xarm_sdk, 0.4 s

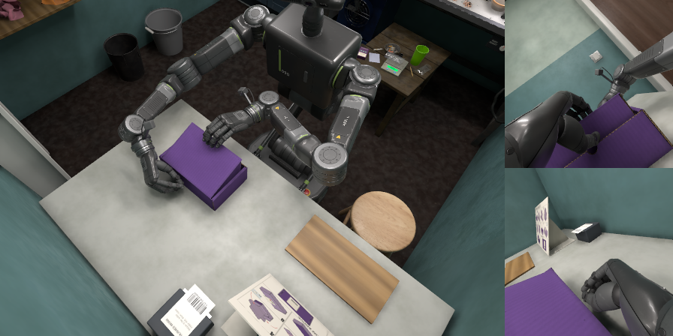R 661 -12 912, -40 70 -59, 87 50 0, 0, tips 15 42 124, 21 52 126, 4 49 125, -12 51 122, -28 53 109. L 498 -24 969, 78 -15 -61, -59 12 -80, 34, tips 16 -24 124, 21 -73 125, 4 -72 125, -13 -70 122, -28 -68 110. Base. Camera 865 450 1804, -39 -32 -86, -67 74 2
right.set_servo_cartesian([660.6, -11.8, 911.9, -179.8, -54.0, 119.6])
right.set_gripper_position(0)
right.move_thumb(14.8, 41.9, 123.7)
right.move_index(21.3, 51.8, 125.6)
right.move_middle(3.8, 49.3, 124.6)
right.move_ring(-12.3, 50.9, 121.6)
right.move_little(-27.6, 53.2, 109.3)
left.set_servo_cartesian([497.9, -24.2, 968.9, -127.3, 0.2, -100.7])
left.set_gripper_position(297)
left.move_thumb(16.5, -24.1, 124.1)
left.move_index(21.1, -73.2, 125.5)
left.move_middle(4.1, -72.2, 125.2)
left.move_ring(-12.5, -69.5, 121.8)
left.move_little(-27.7, -68.0, 109.6)
base.move(0.0, 0.0, 0.0)

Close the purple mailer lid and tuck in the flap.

right.set_servo_cartesian([660.7, -11.9, 911.8, -179.8, -54.0, 119.6])
right.set_gripper_position(1)
right.move_thumb(14.7, 45.0, 122.6)
right.move_index(21.0, 48.8, 124.6)
right.move_middle(3.5, 49.4, 124.8)
right.move_ring(-12.2, 51.7, 121.5)
right.move_little(-27.7, 53.4, 109.3)
left.set_servo_cartesian([487.5, -21.9, 956.5, -141.9, 0.2, -100.8])
left.set_gripper_position(370)
left.move_thumb(15.3, -17.0, 124.3)
left.move_index(21.1, -78.5, 125.7)
left.move_middle(4.1, -78.4, 125.2)
left.move_ring(-12.5, -77.3, 121.0)
left.move_little(-27.7, -75.6, 109.6)
base.move(0.1, 0.0, 0.0)
